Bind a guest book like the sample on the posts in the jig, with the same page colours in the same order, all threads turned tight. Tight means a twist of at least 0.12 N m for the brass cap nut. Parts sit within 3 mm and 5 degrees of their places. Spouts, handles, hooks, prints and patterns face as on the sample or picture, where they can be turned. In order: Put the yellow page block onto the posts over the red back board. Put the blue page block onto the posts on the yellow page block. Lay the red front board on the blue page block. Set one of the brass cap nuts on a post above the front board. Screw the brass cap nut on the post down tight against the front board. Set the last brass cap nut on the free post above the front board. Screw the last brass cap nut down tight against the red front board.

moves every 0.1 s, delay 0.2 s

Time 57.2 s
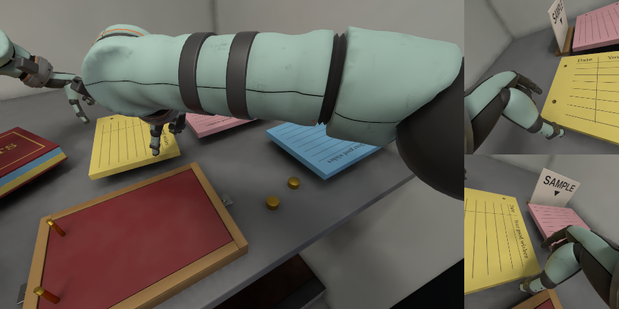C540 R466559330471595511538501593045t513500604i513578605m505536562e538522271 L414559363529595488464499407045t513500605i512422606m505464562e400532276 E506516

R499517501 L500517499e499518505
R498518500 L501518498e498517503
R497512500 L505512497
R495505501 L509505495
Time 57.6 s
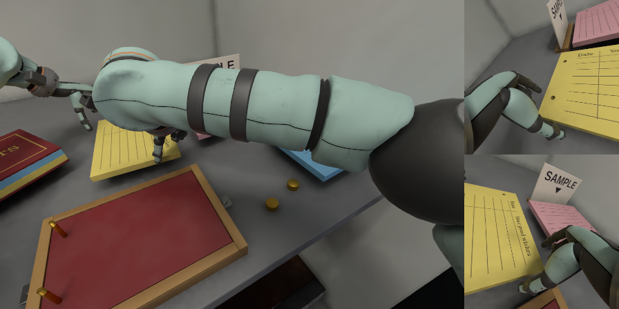C539 R465565332471595512539500592047t513498604i513580605m505536562e538528273 L414565364529595489464500407048t513502605i512419606m505464562e398537276 E506516

R493500502 L510500493
R490499502 L511498493
R493499502 L509498495t500501500i500499500
Lt502497500i502506501
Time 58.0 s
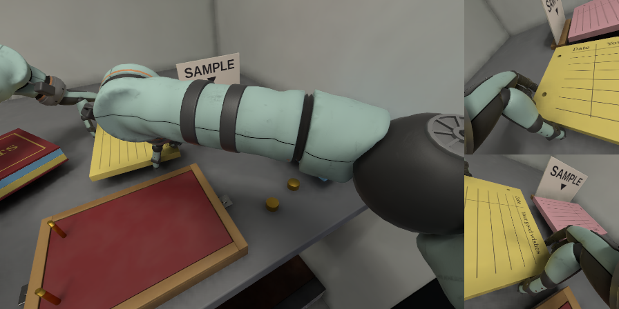C540 R463569333471595512539500592048t512498604i513580605m505536562e534530273 L416569363528595489464500407048t513502605i512419606m505464562e395539274 E506516

R500498499t506504501 L504498497t503493501i503512502m501500498
Rt508505502 Lt503492501m501500497
Rt509506502
Rt510506502 Li503510502m500500497
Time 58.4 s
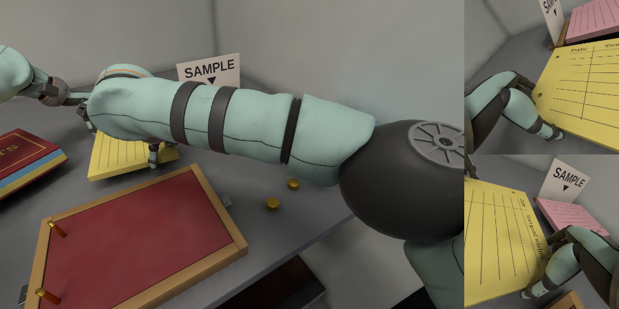C540 R461569333472595512538500592052t507494603i512581605m505536562e532531272 L418569362529595489465500406049t511502604i510417605m505464561e394539273 E506516

Rt511507502i502499501 Lt504494501i503509502m500500497
Rt512508502 Lt504495501
Rt512509502 Li503509502m500500497
Rt513509502
Rt508507502i501498501 Lt504493501i503511502
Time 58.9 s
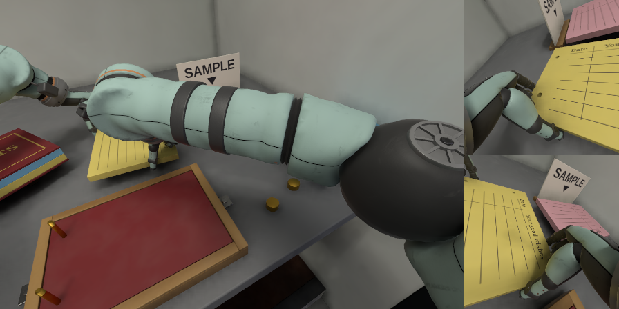C540 R461569333472595512538500592052t509494604i512582605m505536562e532531272 L418569362529595489465500406049t510502605i510417604m506464556e394539273 E506516

Rt505510502i501493501m500500499 Lm500499498
Rt504512502i501491501m500500497
R505491498500500500500 L508490495
R512481497500499500500m500500497 L514480493500499500500t504494501i503510502
R526471495500497501500t507512502m500500497 L526470488500497500500t504495501i503509502
R541465493500494501500 L538465482500495500500
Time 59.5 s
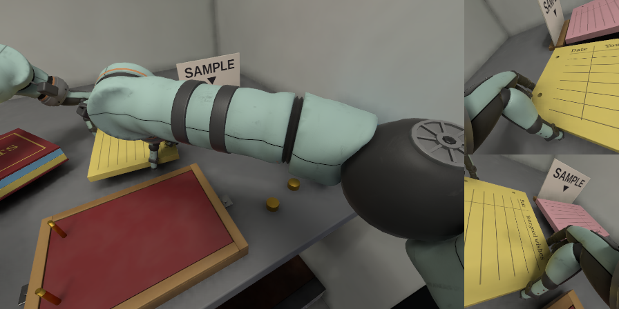C540 R462568333472595511538500593051t507495603i512580605m505536560e533530272 L418568362529595489465500406049t510502605i510417605m506463553e394538273 E506516

R550464492500493500500 L547464479501494500500m500500501
R552467492500493500500t507511502i501493501m500500497 L549467478500493499500t504494501i503510502
R545474494500493500500 L542473481500494499500t504493501i503511502
R534481495499495500500 L533480485500496499500m500500499e506488502
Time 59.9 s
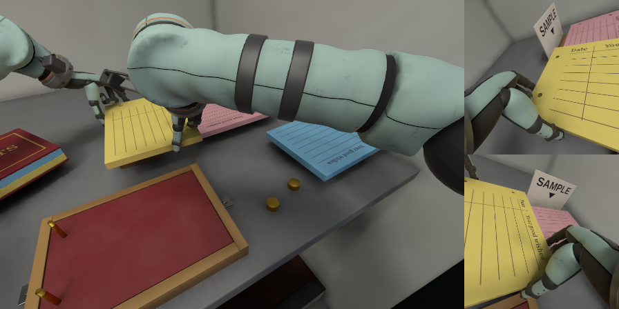C540 R480554331470595509530500596051t507495603i512580605m505536557e558523274 L434554355529595492474500404050t510502605i510417605m506463554e391530268 E506516

R520487496499497500500t507510502i501494501m500501499 L521488490500498499500e507492502
Rm500501499 L510493494
L504497497500500500500
Rt508510502i502494501 Lt503495501i502509502
